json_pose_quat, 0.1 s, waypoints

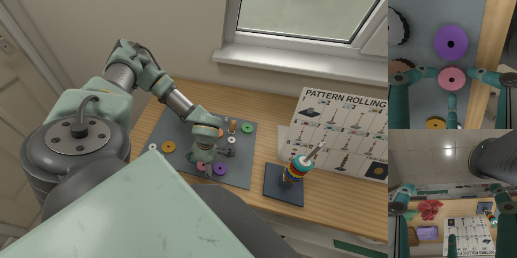R 385 -400 465, 0 0 -100, 0 100 0, 142, tips 0 -82 147, 71 41 147, -71 41 147. L 326 281 29, 0 -1 -100, -45 -89 1, 62, tips 0 39 141, 33 -19 140, -34 -20 140. Base. Head 48 52. Camera 75 55 696, 40 45 -79, 74 -67 0
{"right": {"position": [0.385, -0.400, 0.465], "rotation": [0.000, -0.001, -1.000, -0.001], "gripper": 0.142, "thumb": [0.000, -0.082, 0.147], "index": [0.071, 0.041, 0.147], "middle": [-0.071, 0.041, 0.147]}, "left": {"position": [0.326, 0.281, 0.029], "rotation": [0.003, 0.973, -0.230, -0.001], "gripper": 0.062, "thumb": [0.000, 0.039, 0.141], "index": [0.033, -0.019, 0.140], "middle": [-0.034, -0.020, 0.140]}, "base": [0.000, 0.000, 0.000], "head": [0.839, 0.916]}

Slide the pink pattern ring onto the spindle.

{"right": {"position": [0.385, -0.401, 0.465]}, "left": {"position": [0.326, 0.281, 0.020], "rotation": [0.000, 0.973, -0.230, 0.000], "gripper": 0.057, "thumb": [0.000, 0.036, 0.139], "index": [0.032, -0.018, 0.139], "middle": [-0.031, -0.018, 0.138]}}
